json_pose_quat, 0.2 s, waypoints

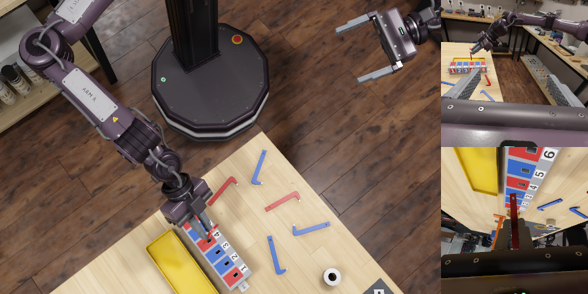R 671 -397 1002, 72 5 -70, -29 92 -24, 11. L 537 58 1195, -22 -95 -20, -98 20 9, 110. Camera 821 -444 2108, -26 16 -95, 52 85 0
{"right": {"position": [0.671, -0.397, 1.002], "rotation": [0.386, -0.186, 0.902, -0.054], "gripper": 0.011}, "left": {"position": [0.537, 0.058, 1.195], "rotation": [0.510, 0.512, -0.584, 0.371], "gripper": 0.110}}

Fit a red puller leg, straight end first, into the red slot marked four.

{"right": {"position": [0.670, -0.399, 0.997], "rotation": [0.391, -0.122, 0.912, -0.013], "gripper": 0.000}, "left": {"rotation": [0.510, 0.511, -0.584, 0.371]}}
